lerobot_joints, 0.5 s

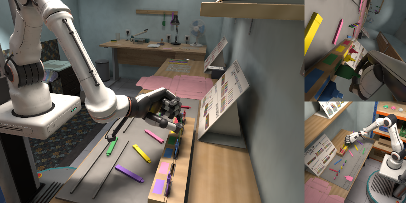R joints 26 28 115 -59 -74 -17, 727 -70 943, 94 1 -35, 0 100 3, 1, tips 25 51 154, 26 81 156, 9 64 89, -14 61 80, -31 60 72. Torso joints 472. Base. Camera 743 -712 1315, -18 89 -42, 98 21 3
{"j1.pos": 25.6, "j2.pos": 28.0, "j3.pos": 114.6, "j4.pos": -58.5, "j5.pos": -74.1, "j6.pos": -16.7, "grip.pos": 0, "thumb_x.pos": 24.8, "thumb_y.pos": 50.6, "thumb_z.pos": 153.6, "index_x.pos": 25.9, "index_y.pos": 81.0, "index_z.pos": 155.6, "middle_x.pos": 9.2, "middle_y.pos": 64.0, "middle_z.pos": 89.2, "ring_x.pos": -14.1, "ring_y.pos": 60.9, "ring_z.pos": 79.6, "little_x.pos": -31.4, "little_y.pos": 59.7, "little_z.pos": 72.3, "t1.pos": 471.5, "forward.pos": 0.0, "left.pos": 0.0, "turn_left.pos": 0.0}

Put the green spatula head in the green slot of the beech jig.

{"j1.pos": 25.6, "j2.pos": 32.4, "j3.pos": 114.3, "j4.pos": -56.2, "j5.pos": -75.2, "j6.pos": -20.8, "grip.pos": 0, "thumb_x.pos": 27.0, "thumb_y.pos": 67.7, "thumb_z.pos": 145.9, "index_x.pos": 28.9, "index_y.pos": 63.9, "index_z.pos": 145.8, "middle_x.pos": 9.3, "middle_y.pos": 64.0, "middle_z.pos": 89.1, "ring_x.pos": -14.3, "ring_y.pos": 60.9, "ring_z.pos": 79.3, "little_x.pos": -30.9, "little_y.pos": 59.7, "little_z.pos": 72.3, "t1.pos": 471.5, "forward.pos": 0.0, "left.pos": 0.1, "turn_left.pos": 0.0}
